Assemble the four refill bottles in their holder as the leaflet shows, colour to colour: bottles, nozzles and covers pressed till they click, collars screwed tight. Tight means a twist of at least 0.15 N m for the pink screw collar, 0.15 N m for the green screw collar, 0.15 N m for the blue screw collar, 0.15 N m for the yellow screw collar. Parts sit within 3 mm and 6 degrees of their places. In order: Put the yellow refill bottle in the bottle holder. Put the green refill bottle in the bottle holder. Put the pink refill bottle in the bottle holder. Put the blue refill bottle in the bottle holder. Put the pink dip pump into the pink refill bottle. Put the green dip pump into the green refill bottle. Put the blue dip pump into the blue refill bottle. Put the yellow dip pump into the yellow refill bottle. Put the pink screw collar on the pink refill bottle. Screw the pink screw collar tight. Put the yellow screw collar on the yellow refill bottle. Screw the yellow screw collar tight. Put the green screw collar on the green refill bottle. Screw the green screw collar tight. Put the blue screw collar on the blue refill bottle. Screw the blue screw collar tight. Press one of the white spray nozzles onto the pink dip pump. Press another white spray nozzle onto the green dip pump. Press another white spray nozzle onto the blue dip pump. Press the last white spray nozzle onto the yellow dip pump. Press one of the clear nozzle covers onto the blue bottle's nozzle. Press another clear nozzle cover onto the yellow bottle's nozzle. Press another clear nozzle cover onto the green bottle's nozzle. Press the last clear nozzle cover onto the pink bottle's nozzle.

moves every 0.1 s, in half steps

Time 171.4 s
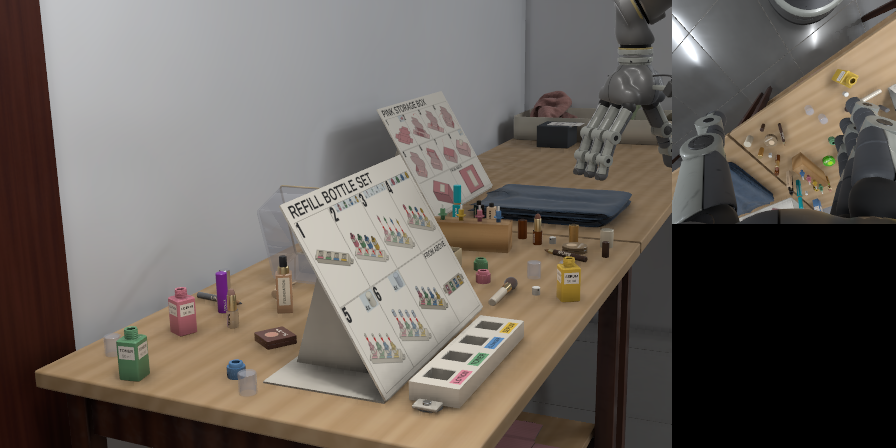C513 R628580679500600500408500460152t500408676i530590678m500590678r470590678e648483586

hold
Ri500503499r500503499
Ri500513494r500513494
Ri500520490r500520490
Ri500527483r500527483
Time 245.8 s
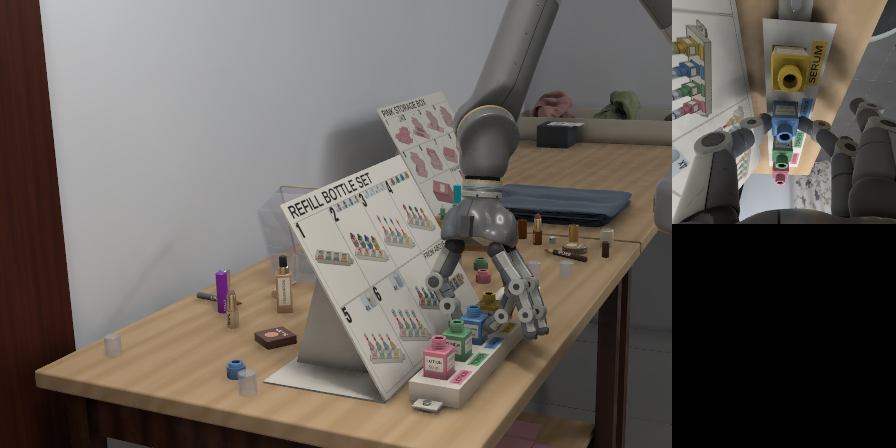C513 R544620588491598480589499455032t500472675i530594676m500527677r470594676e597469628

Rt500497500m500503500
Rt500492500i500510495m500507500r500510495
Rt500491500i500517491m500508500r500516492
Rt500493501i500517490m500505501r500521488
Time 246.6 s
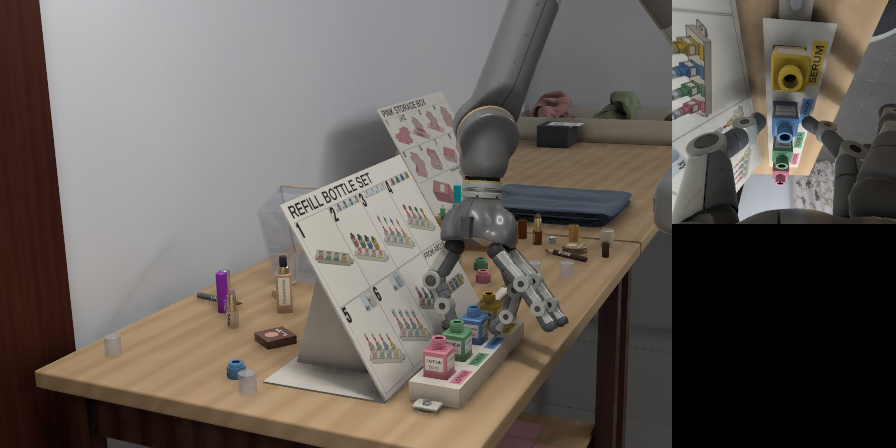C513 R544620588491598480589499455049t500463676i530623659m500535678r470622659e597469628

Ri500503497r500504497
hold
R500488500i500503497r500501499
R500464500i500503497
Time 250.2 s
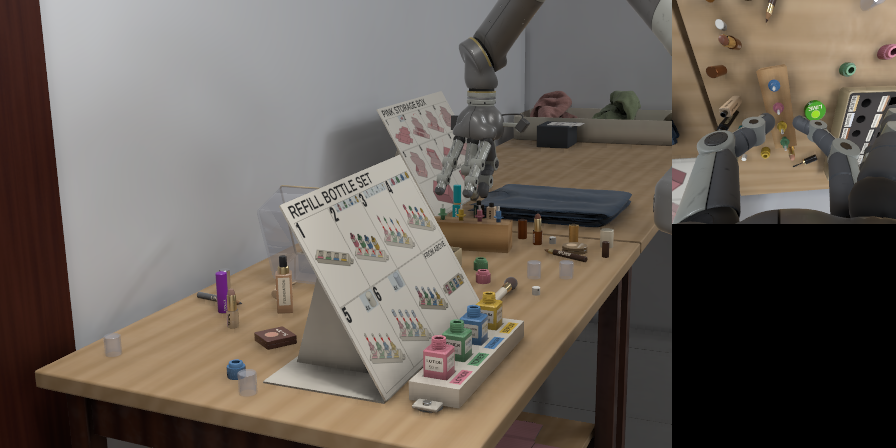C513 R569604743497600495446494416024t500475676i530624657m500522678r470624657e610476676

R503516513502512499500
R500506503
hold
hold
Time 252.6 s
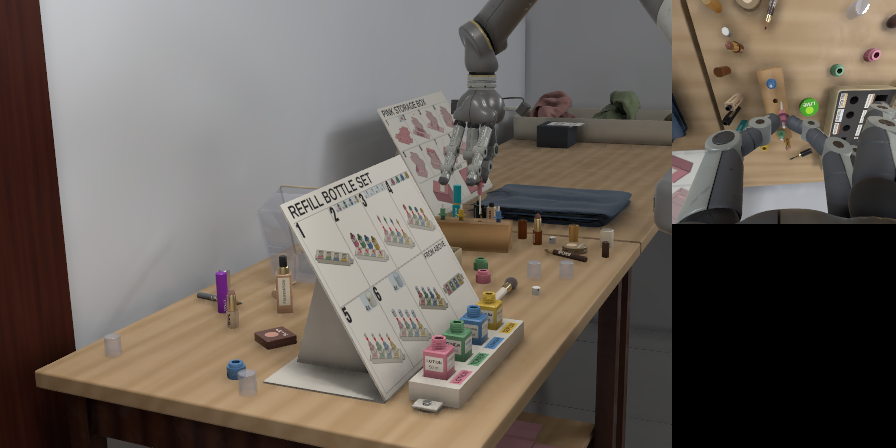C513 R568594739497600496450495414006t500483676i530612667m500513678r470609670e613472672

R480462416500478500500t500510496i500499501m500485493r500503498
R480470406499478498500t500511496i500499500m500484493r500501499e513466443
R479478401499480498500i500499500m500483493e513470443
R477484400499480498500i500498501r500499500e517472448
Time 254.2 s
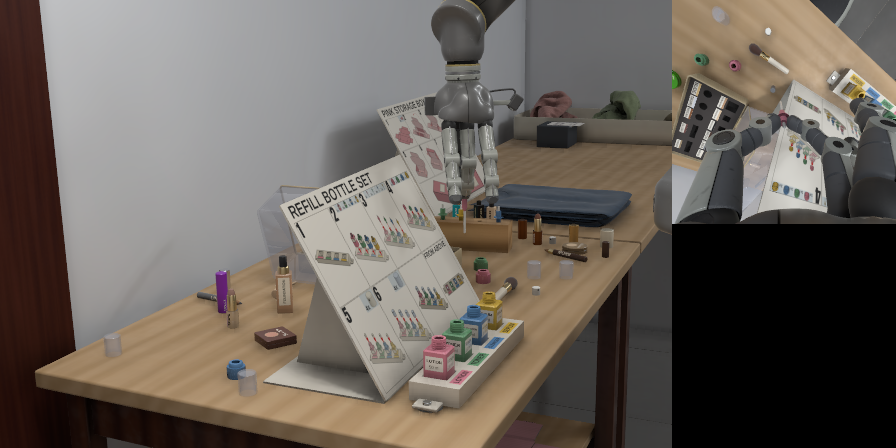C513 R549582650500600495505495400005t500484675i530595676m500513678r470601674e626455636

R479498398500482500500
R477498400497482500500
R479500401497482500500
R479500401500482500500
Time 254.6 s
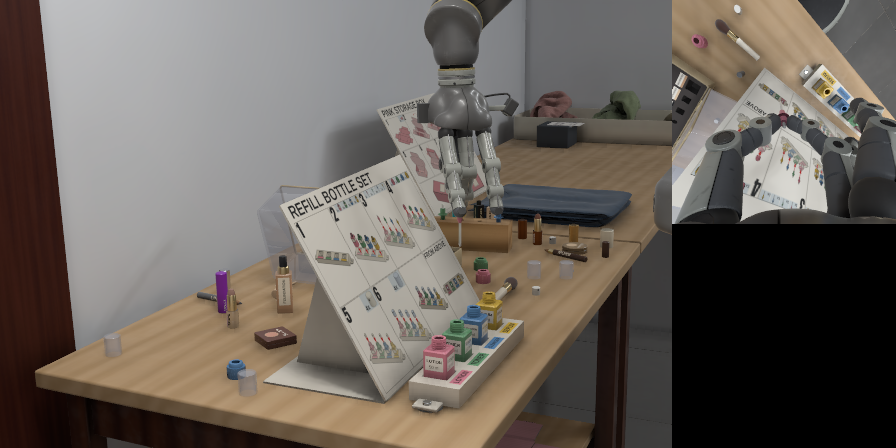C513 R544582627501600495519495402005t500484675i530595676m500513678r470601674e623455631

R477502400500482500500
R477502400498482501500
R476504401498482501500e474510472
R479504401498482501500
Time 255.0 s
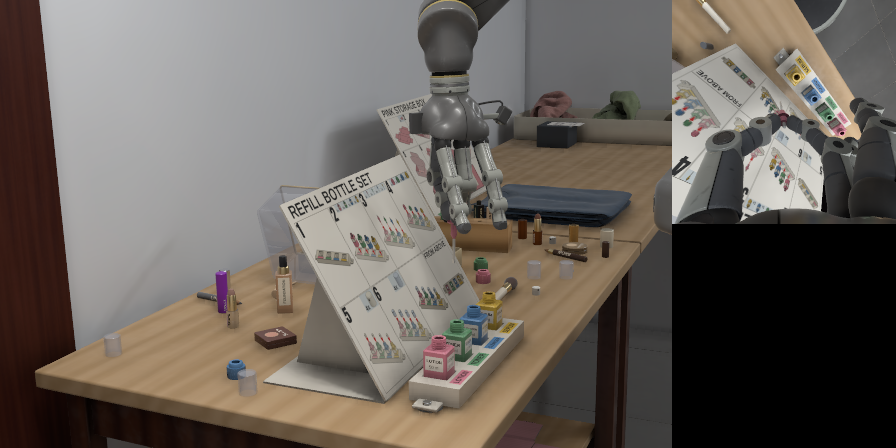C513 R538583605502600495532495406005t500484675i530595676m500513678r470601674e618458626

R479504398498482501500
R477506400498482501500
R479508401500480500500
R477510400500480500500
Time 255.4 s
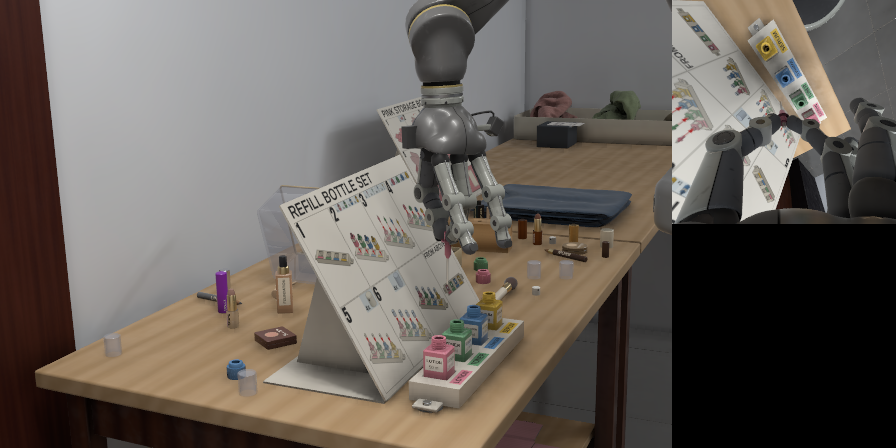C513 R534584582503600496546495411005t500484675i530595676m500513678r470601674e609462620

R477512400498478501500
R480516403498476501500
R482520411498478501500
R482522424498478501500
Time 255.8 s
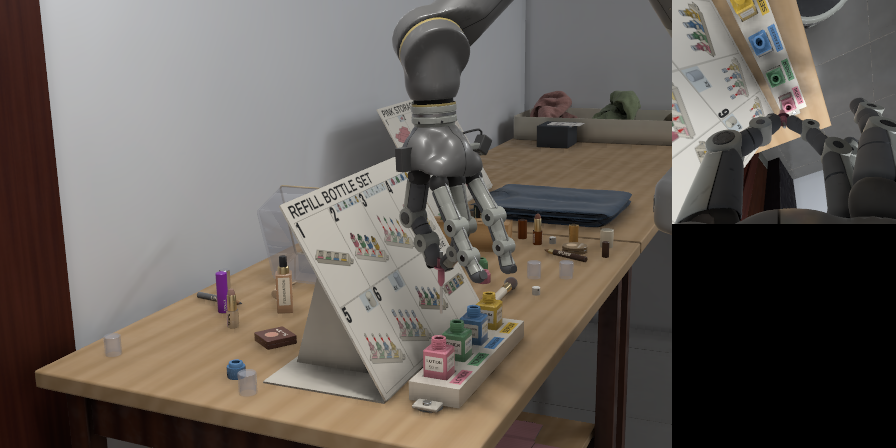C513 R529588561504600496561495421005t500484675i530595676m500513678r470601674e599469612

R489522452498482501500
R497518477498488501500
R499510493498492501500
R499502498
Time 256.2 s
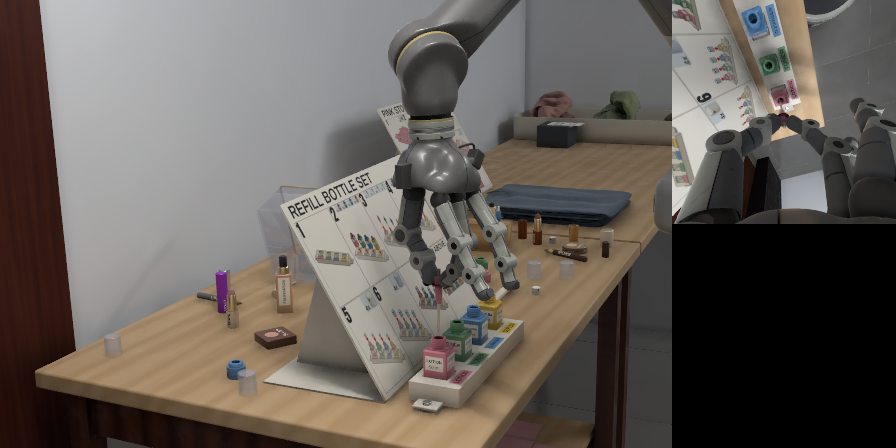C513 R528592556504600496568495427005t500484675i530595676m500513678r470601674e595473609

hold
hold
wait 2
R500502503499500498500
R499506506497500497500
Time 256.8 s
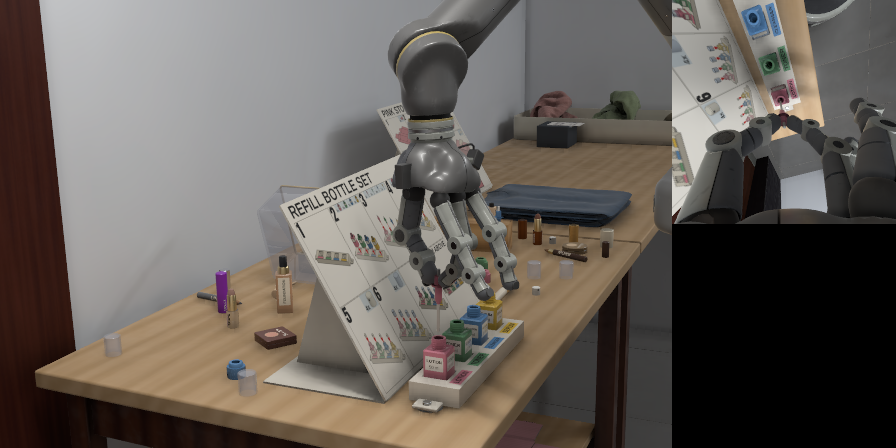C513 R528592556504600495568494427005t500484675i530595676m500513678r470601674e595473609

R498516504
R498528501
R500538500
R501542502e488512489
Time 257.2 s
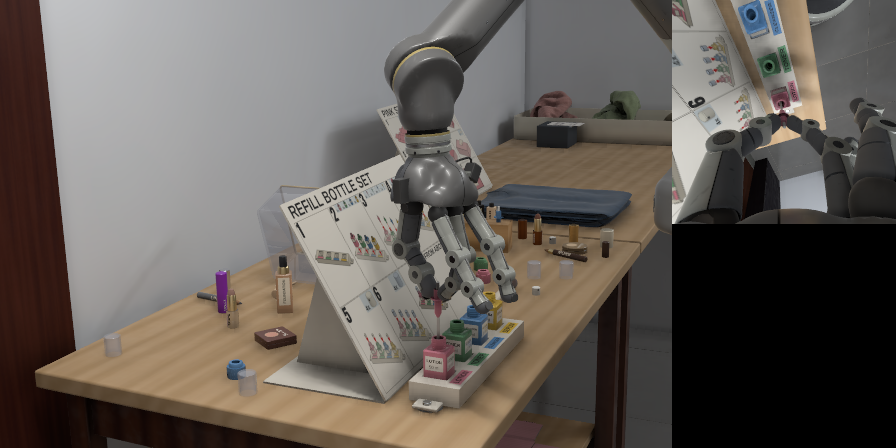C513 R528597557505600495567493427005t500484675i530595676m500513678r470601674e592476609

R501542502
R502540499
R500532500
R501526502
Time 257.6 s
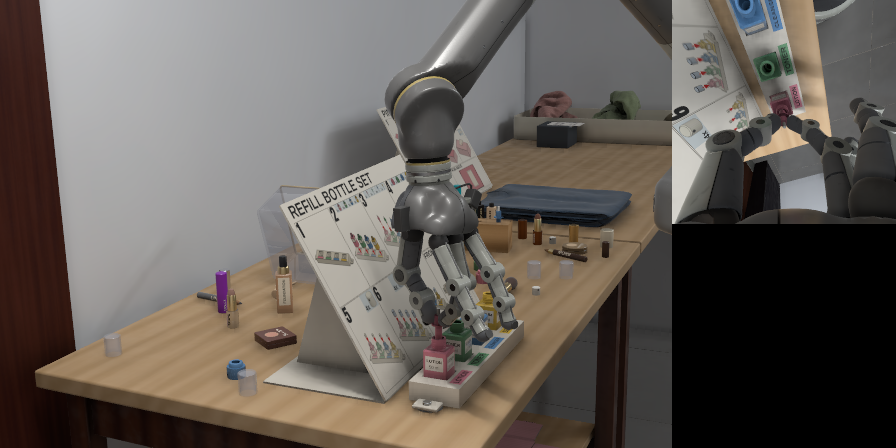C513 R528606557505600495567493427005t500484675i530595676m500513678r470601674e589479607

R500518500
R500514500
R500510500
R501506502
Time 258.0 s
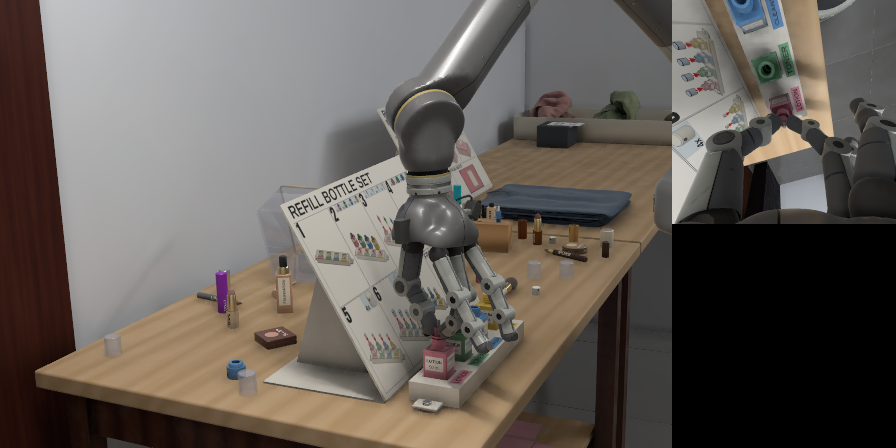C513 R528610557505600495567493426005t500484675i530595676m500513678r470601674e587480606

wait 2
R500500500
hold
Rt500508497m500486494r500505497
Rt500503499m500495498r500502499
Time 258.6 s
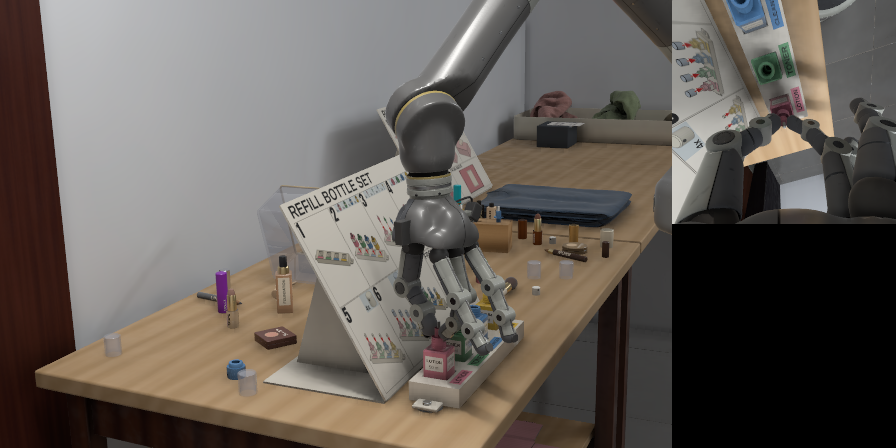C513 R528610557505600495567493427006t500484675i530595676m500513678r470602674e587480606

R500502500t500499500m500501500r500501500
Rt500498500m500502500r500499500
Rt500497500m500503500
Rt500496500m500504500r500498502
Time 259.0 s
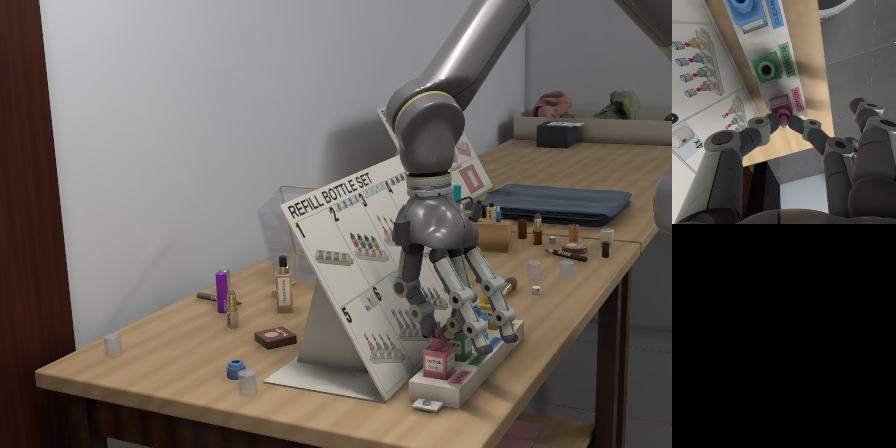C513 R528611557505600495567493427010t500482676i530595676m500516678r470601674e587480606

Rt500492500i500514493m500508500r500510494
Ri500520489r500516489
Rt500496500i500522486m500504500r500518487
R500490500t500499500i500516489r500514489
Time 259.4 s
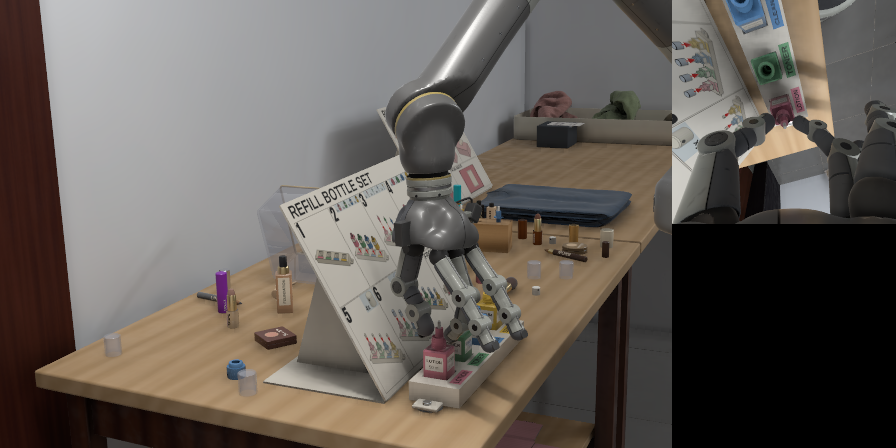C513 R528611557505600495567493427024t500475676i530613666m500523678r470614665e587481606

R500468500i500511492r500509492
R502444509500504500500i500506495r500505495
R507428528500512500500r500503497
R512426550500516500500i500503497
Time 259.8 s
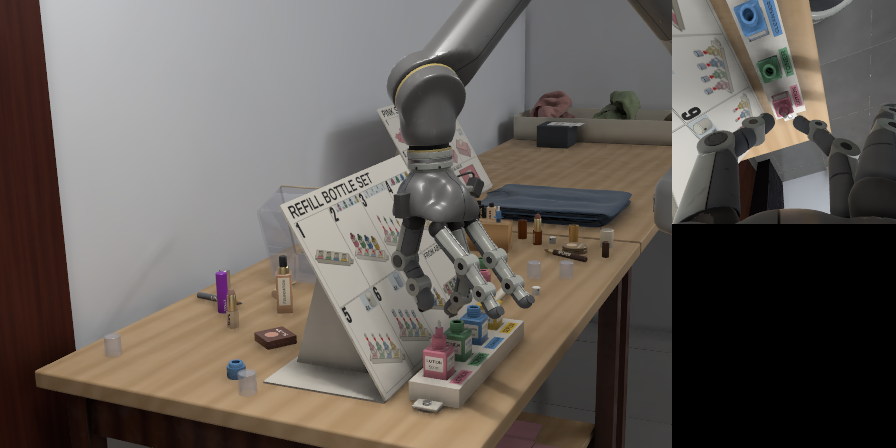C513 R528600559504600494564493424025t500475676i530622660m500523678r470623658e593475609

R517438571500518500500
R518452586502520499500
R518462594502518499500
R520470597500518497500
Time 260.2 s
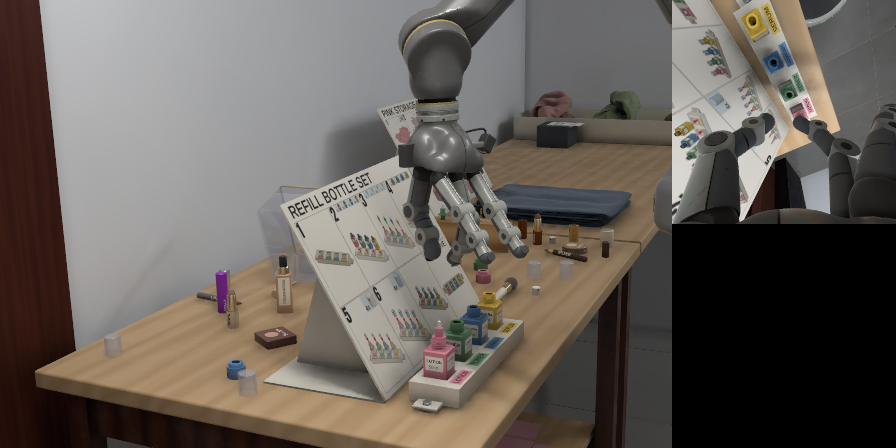C513 R532588577503600494553493415025t500475676i530622659m500523678r470624657e604465618

R520476600500518497500
R520478600502516499500
R518482601502516499500
R518484601500516500500
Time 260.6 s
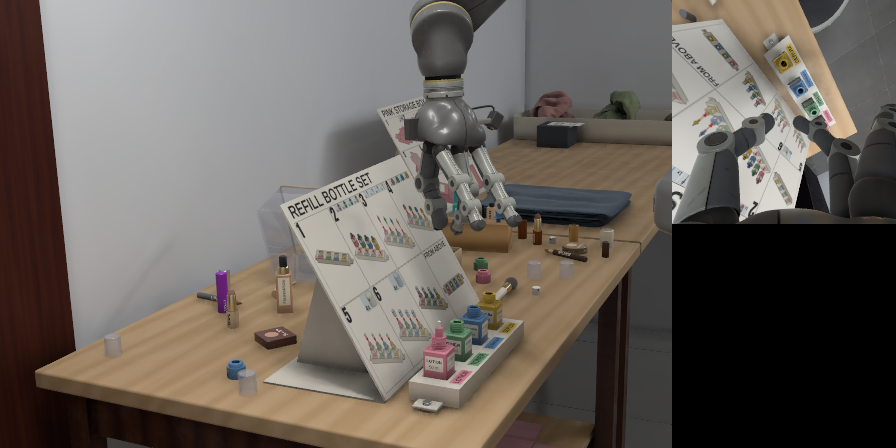C513 R537583600503600493541493409025t500475676i530622659m500523678r470624657e614459626

R516488601500516500500
R516490601502516499500
R517492603502514499500
R517492603502514499500
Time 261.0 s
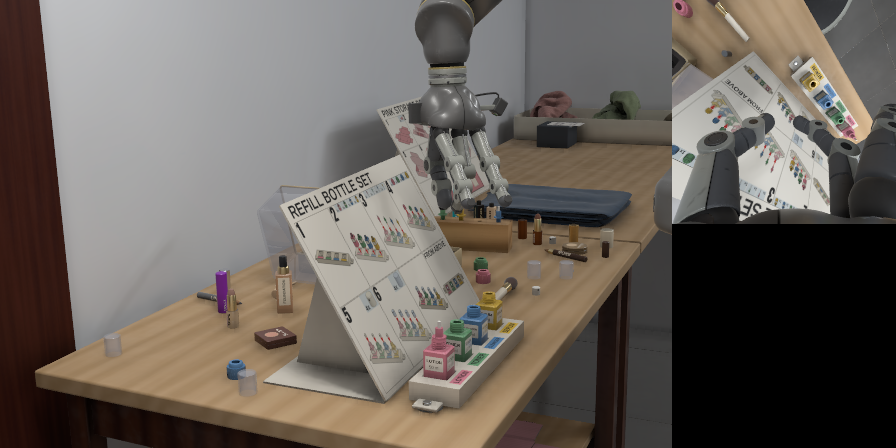C513 R540581623501600493530493405025t500475676i530622659m500523678r470624657e621456631

R515494604502516499500
R513496601502516499500e509498511
R511498602502514499500
R511498602503514500500
